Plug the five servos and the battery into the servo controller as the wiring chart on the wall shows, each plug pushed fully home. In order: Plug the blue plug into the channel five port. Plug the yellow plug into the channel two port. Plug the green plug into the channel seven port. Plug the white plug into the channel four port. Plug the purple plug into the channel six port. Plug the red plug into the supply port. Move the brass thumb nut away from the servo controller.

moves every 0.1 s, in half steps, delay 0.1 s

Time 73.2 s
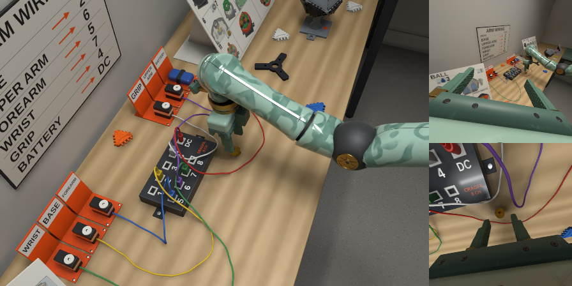C554 R503693388513599495542500591044e558654356 L476607244468524592594517528110e533639153

R502512499
R502526499
R502534499
R499534498
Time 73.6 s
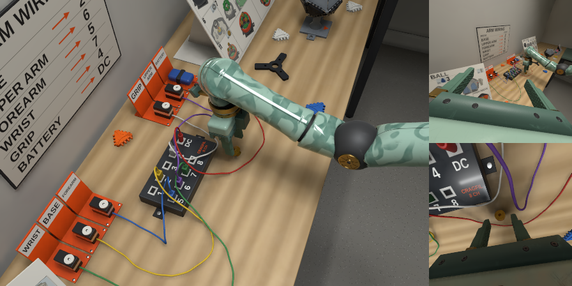C554 R503697388513599495542500591044e559655357 L476607244468524592594517528110e533639153

R501532497
R502526499498500501500
R500514500
hold
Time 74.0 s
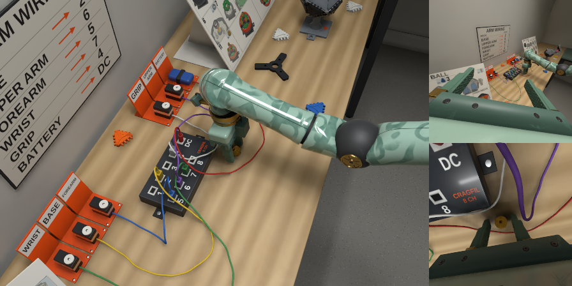C554 R503704388513599494542500591044e561656358 L476607244468524592594517528110e533639153

hold
hold
R503500501500500500460
R503500501500500500460
R500500500500500500464
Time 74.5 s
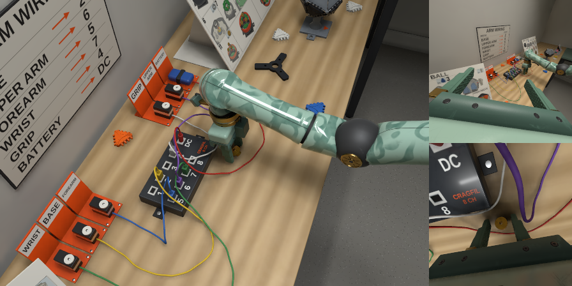C554 R503704388513599494542500591025e561656358 L476607244468524592594517528110e533639153

hold
hold
hold
R502498499
hold
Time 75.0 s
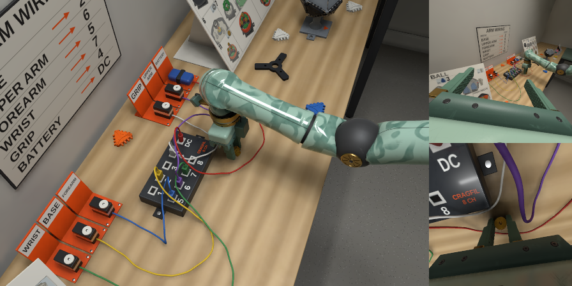C554 R503704388513599494542500591025e561656358 L476607244468524592594517528110e533639153

R503490501
R508474503502500504500
R514466506506500511500
R520472508510500520500
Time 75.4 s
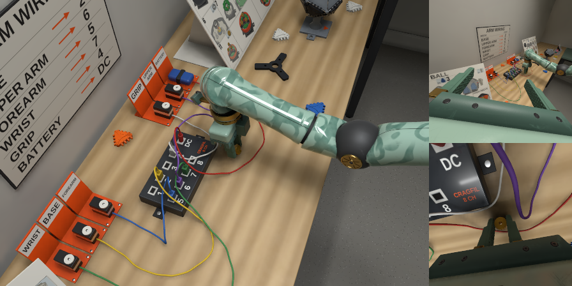C554 R504700389510599495542500591025e563659356 L476607244468524592595517528110e533639153

R523476510514500527500
R529480512513500529500
R534484514513500529500
R539488514514500531500
